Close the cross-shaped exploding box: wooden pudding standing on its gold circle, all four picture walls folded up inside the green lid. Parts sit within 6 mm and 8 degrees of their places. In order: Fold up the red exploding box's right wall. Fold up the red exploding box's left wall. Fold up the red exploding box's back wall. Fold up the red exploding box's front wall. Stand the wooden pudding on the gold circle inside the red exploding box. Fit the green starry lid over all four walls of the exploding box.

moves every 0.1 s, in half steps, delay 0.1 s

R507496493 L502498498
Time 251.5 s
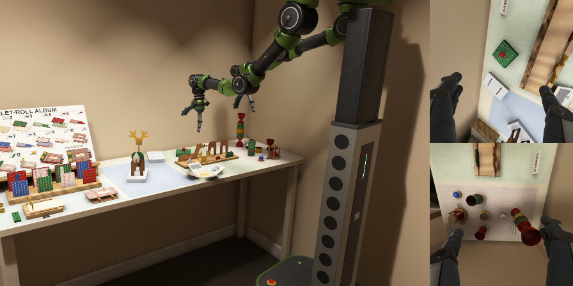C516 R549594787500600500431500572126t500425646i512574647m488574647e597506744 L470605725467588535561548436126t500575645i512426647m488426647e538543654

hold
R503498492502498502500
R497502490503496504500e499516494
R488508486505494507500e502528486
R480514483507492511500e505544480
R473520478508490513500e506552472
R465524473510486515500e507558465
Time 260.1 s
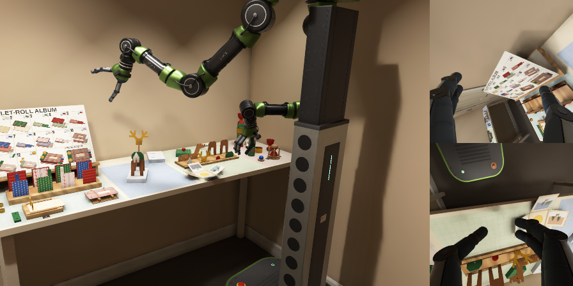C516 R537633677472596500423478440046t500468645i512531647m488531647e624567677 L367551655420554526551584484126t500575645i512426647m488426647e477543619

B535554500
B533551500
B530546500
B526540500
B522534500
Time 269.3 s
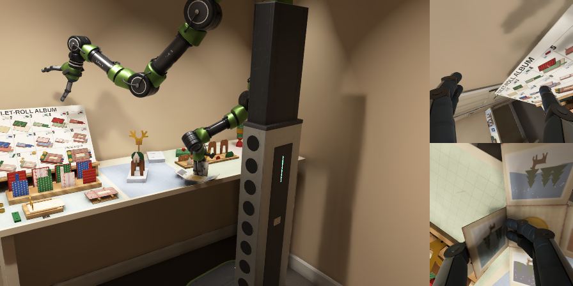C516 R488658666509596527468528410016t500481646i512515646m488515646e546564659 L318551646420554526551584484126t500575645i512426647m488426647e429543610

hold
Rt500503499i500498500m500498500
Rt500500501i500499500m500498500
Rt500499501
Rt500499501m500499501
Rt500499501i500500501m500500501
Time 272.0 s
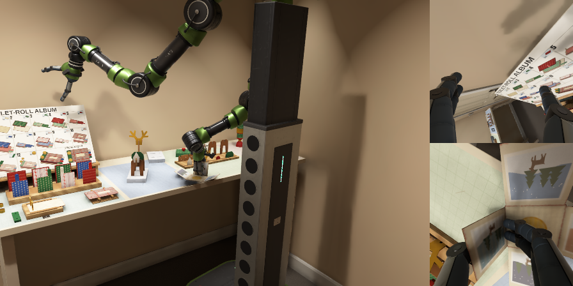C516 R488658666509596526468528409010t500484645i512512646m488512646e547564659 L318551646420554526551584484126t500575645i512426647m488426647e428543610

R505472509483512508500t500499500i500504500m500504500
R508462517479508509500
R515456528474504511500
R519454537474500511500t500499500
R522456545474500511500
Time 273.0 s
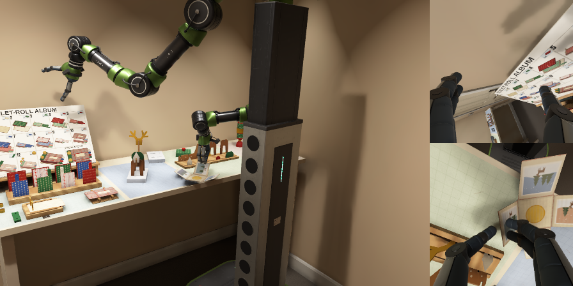C516 R491644675500600500461500408015t500483645i512516646m488515646e568567667 L318551646420554526551584484126t500575645i512426647m488426647e428543610

R504466501500500500500
R502480500
hold
hold
hold
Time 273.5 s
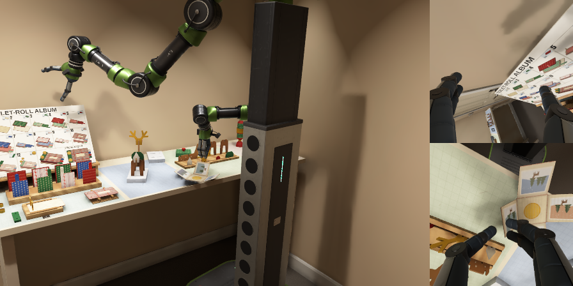C516 R492638676500600500461500408015t500483645i512516646m488515646e570567667 L318551645420554526551584484126t500575645i512426647m488426647e428543610

hold
R494496481501498504500t500495500i500505500m500506500
R486496464503496508500
R482502453503494510500
R482512453503494510500
R488514466503494508500
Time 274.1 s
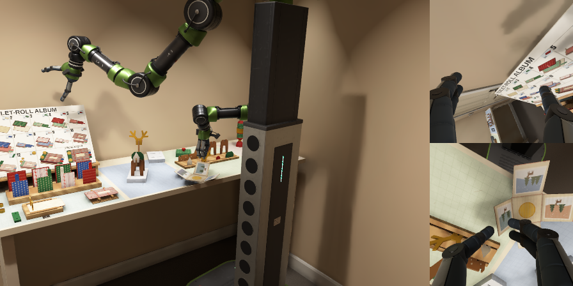C516 R489638671497600501463500407024t500479645i512520646m488520646e569567667 L318551646420554526551584484126t500575645i512426647m488426647e428543610

hold
hold
hold
hold
hold
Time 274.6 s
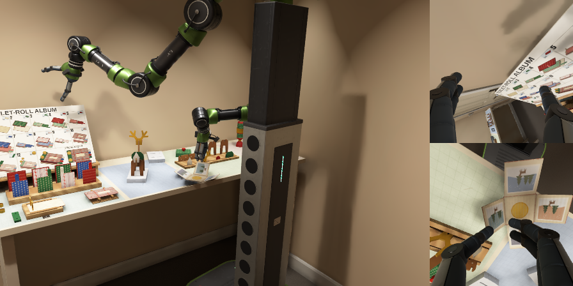C516 R488639667493600503465500406026t500478645i512521646m488521646e569567667 L318551646420554526551584484126t500575645i512426647m488426647e428543610

hold
R513524526t500505500i500496500m500496500
R520548547
R521558543t500505500i500496500
R511550524500502500500t500505500i500496500m500496500
R503536504t500505500i500496500m500496500
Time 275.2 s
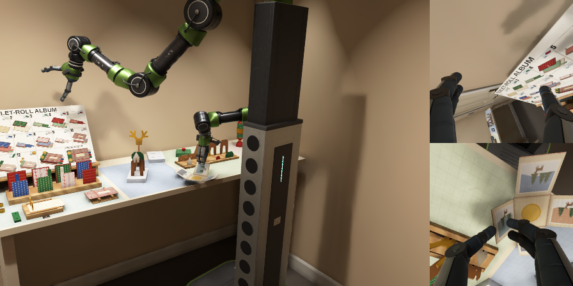C516 R490646673494600502465500406017t500483645i512517646m488518646e570567667 L318551646420554526551584484126t500575645i512426647m488426647e428543610

R501524496t500505500i500496500m500496500
R501512494500500500500t500505500i500496500m500496500 L502498498
R501504494t500505500i500496500m500496500
R501498494t500505500i500501500m500496500
Rt500500499i500501500m500496500
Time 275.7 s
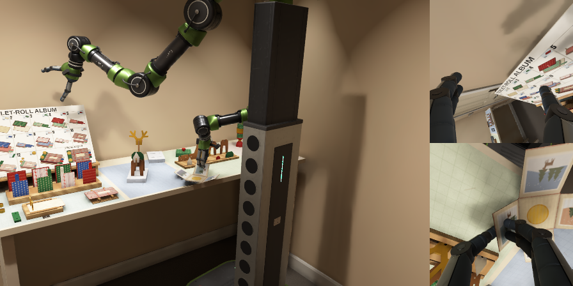C516 R489650672494600502465500406006t500489646i512512647m488512646e568567667 L318551645420554526551584484126t500575645i512426647m488426647e428543610

R502498496t500502499i500499500m500499500
R501498496502500500500t500505498i500496499m500497499
R498496488515500494500t500509497i500494498m500496498
R495492479528500489500t500509496i500493497m500494497
R492494471540500485500
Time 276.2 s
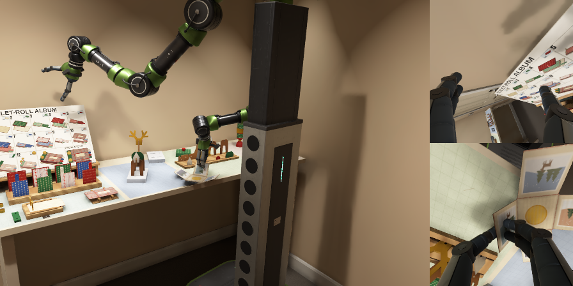C516 R489649671495600506465504406003t500491645i512512646m488511646e567567666 L318551646420554526551584484126t500575645i512426647m488426647e428543610

R488496464544500484500i500494498
R487500462547500482500
R487504462545500482500i500496499m500496499
R487506462534500486500
R487510462t500509496i500499500m500499500
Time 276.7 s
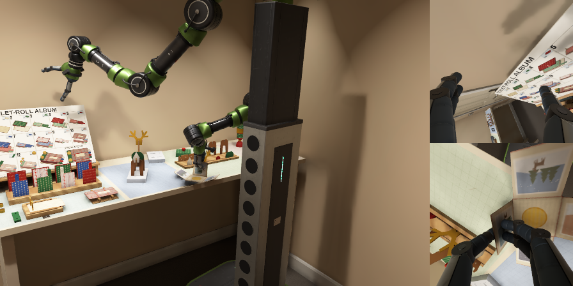C516 R487648665506594534467534412000t500491645i512508644m488508644e552566660 L318551645420554526551584484126t500575645i512426647m488426647e428543610

R489512462
R489518462
R490524466
R492528469t500505499i500497500m500497500
R491526475
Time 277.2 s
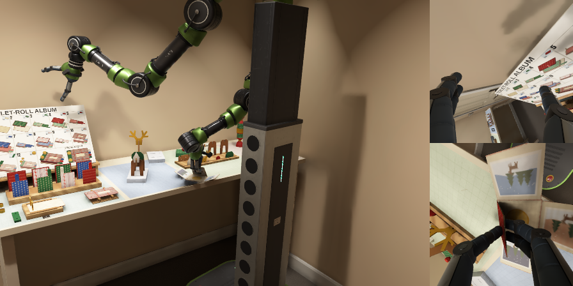C516 R484651657508591540468541414000t500495643i512510645m488510645e540562653 L318551645420554526551584484126t500575645i512426647m488426647e428543610

R493522479t500503499i500495498m500494498
R498516486
hold
hold
hold
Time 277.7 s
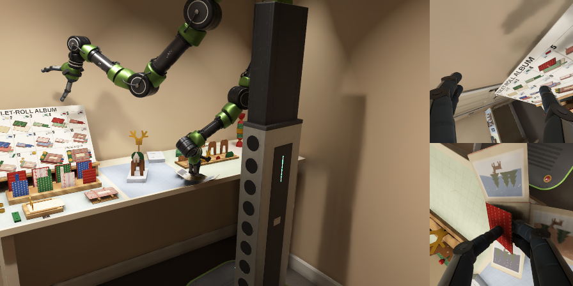C516 R483655654508591540468541415000t500495644i512510646m488511646e533558648 L318551645420554526551584484126t500575645i512426647m488426647e428543610

hold
hold
R499504494t500503499i500495498
R498508488t500501500i500498500m500498500
R496510483498500502500t500499500i500501500m500501500
R496510485494500503500t500498500i500502500m500502500
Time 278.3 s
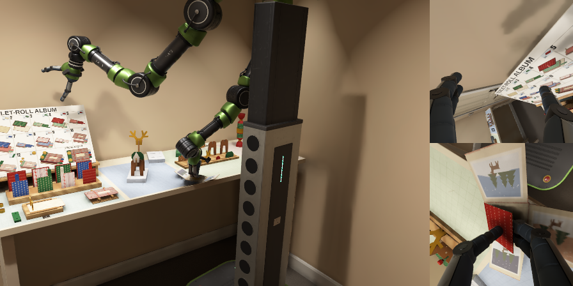C516 R482656653508591540468541414000t500494644i512511647m488512647e532557647 L318551646420554526551584484126t500575645i512426647m488426647e428543610

R499510490489500505500t500496500i500503499m500503499
R501508494483500508500t500495500i500504499m500503499
R502506498479500509500t500491501i500504499m500504499
R502504500477500509500t500490502i500504500
R504502501483500508500t500490502i500503500
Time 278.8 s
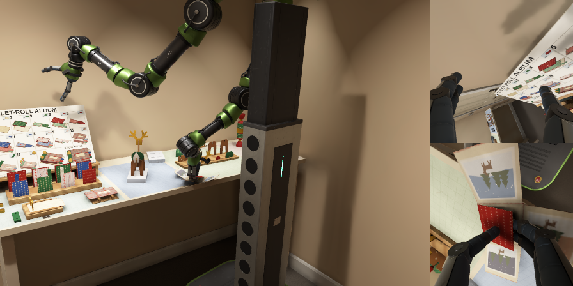C516 R481658651505595531466531411012t500487644i512516646m488517646e534559649 L318551645420554526551584484126t500575645i512426647m488426647e428543610

Rt500494502i500501501m500499500
Rt500502500i500500501
Rt500507498i500498500m500496499
R502500500
hold
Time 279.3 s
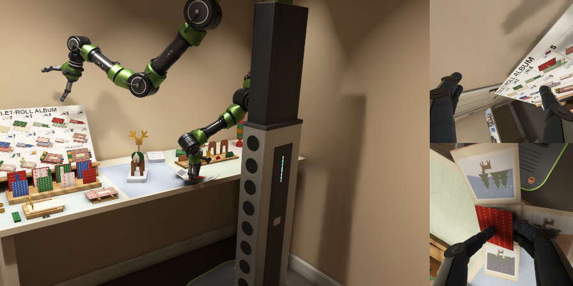C516 R481658651502597526466525409017t500483645i512516646m488517646e539561652 L318551645420554526551584484126t500575645i512426647m488426647e428543610

Rt500505499i500498499
Rt500506499i500497499m500496499
Rt500507498i500496499
Rm500495499
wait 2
Rt500507498
hold
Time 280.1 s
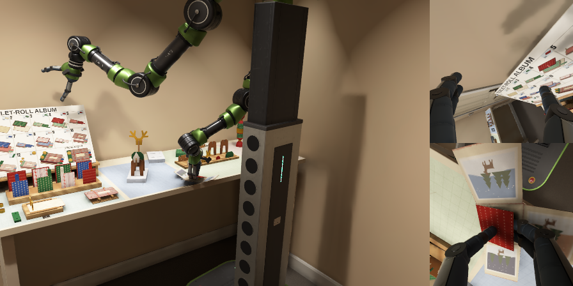C516 R481658651503596526466526410014t500484645i512515646m488516646e539561652 L318551645420554526551584484126t500575645i512426647m488426647e428543610

hold
hold
hold
hold
hold
hold
hold
hold
hold
hold
hold
Rt500506498
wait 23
R502496500496504501500t500505498i500498499m500497499
R502488500492508503500t500502500i500500499m500499500
R503474508485508506500t500497501i500503501m500502501
R508464517481506508500t500495501i500505501m500504500
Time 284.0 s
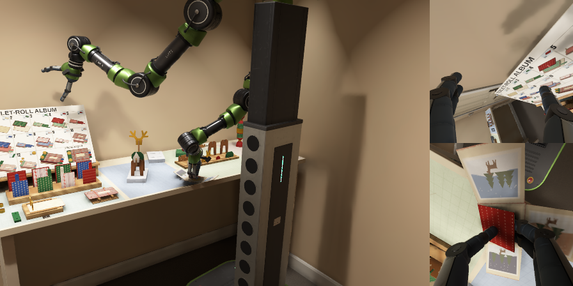C516 R481657651503597524463523410012t500486644i512514645m488515646e540562653 L318551645420554526551584484126t500575645i512426647m488426647e428543610

R514456530476502511500t500494501m500503500
R521452539474502511500t500497501m500502500
R524456545474500511500
R524458545478500511500
R519456539485500508500
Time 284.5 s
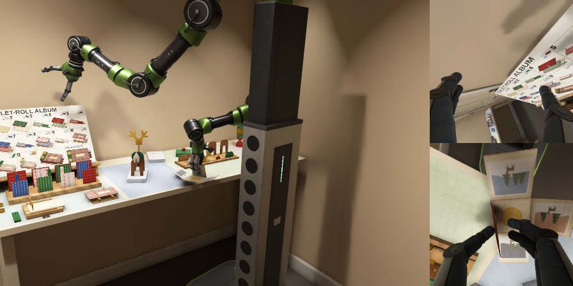C516 R484649657497600508461506408022t500480646i512519646m488518646e555566662 L318551646420554526551584484126t500575645i512426647m488426647e428543610

R515452528
R510448517
R507452507
R504464502
hold
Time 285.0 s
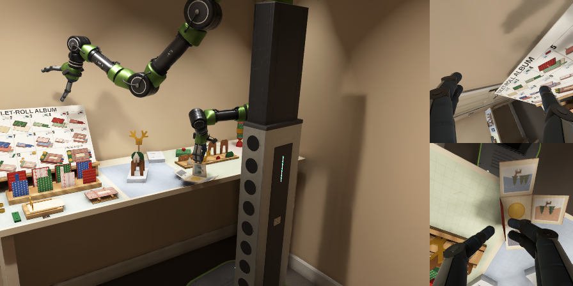C516 R486639661494600502461500408022t500480646i512519646m488519646e564567666 L318551645420554526551584484126t500575645i512426647m488426647e428543610

hold
hold
hold
hold
hold
hold
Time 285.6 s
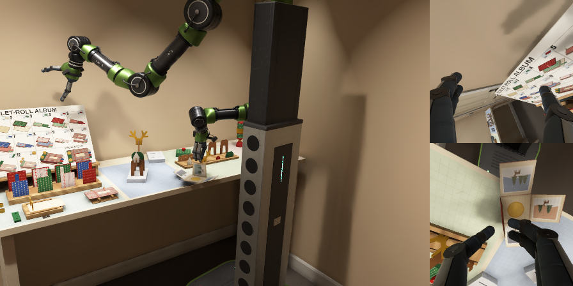C516 R486638662494600503461500408022t500480646i512519646m488519646e565567666 L318551646420554526551584484126t500575645i512426647m488426647e428543610

hold
hold
hold
hold
hold
hold
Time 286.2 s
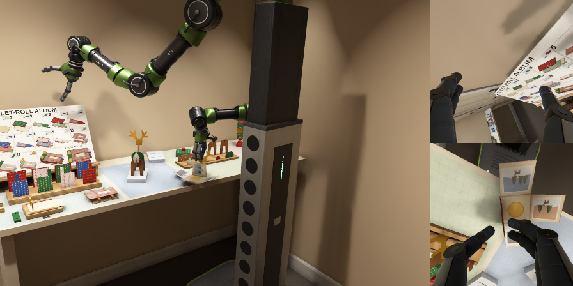C516 R486638661494600503461500408022t500480646i512519646m488519646e565567666 L318551646420554526551584484126t500575645i512426647m488426647e428543610

hold
hold
hold
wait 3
R503514494t500504499i500497500m500497500
R503530490500502500500t500506499i500496500m500495500
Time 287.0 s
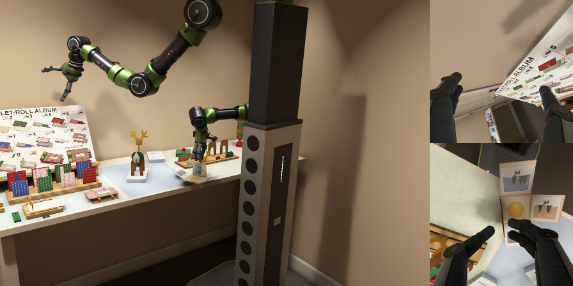C516 R486638661494600503461500408022t500480646i512519646m488519646e565567666 L318551645420554526551584484126t500575645i512426647m488426647e428543610

R503546492t500506500i500496500
R502552496t500505500i500496500m500495500
R504550501t500504500i500496500m500495500
R504542502t500505500i500496500m500495500
R504530502t500505500i500495500m500495500
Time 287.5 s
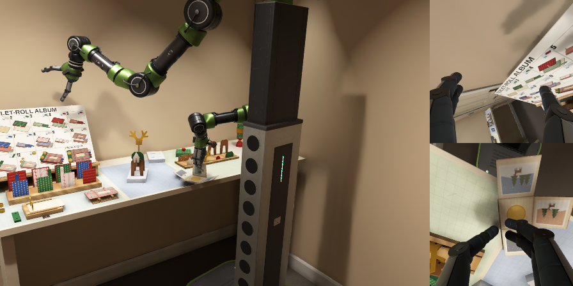C516 R486646660494600503460500408009t500487645i512514646m488512647e562567665 L318551645420554526551584484126t500575645i512426647m488426647e428543610

R504520501t500505500i500495500m500495500
Rt500505500i500495500m500495500
R502504500t500500501i500495500m500499500
R497502506500494500500t500501500i500498500m500498500
R492502513500488500500t500504498i500498499m500496498
